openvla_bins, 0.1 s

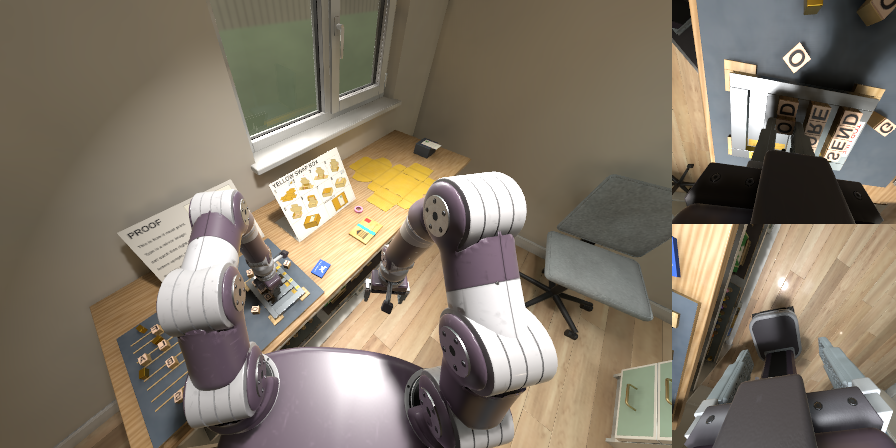R 147 229 701, 0 67 74, 100 6 -5, 94. L -232 248 842, 0 67 74, -71 -52 48, 24. Base. Camera 853, 0 -67 -74

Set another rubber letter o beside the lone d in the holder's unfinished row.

128 128 128 128 128 128 255 128 129 129 128 128 128 32 128 128 128
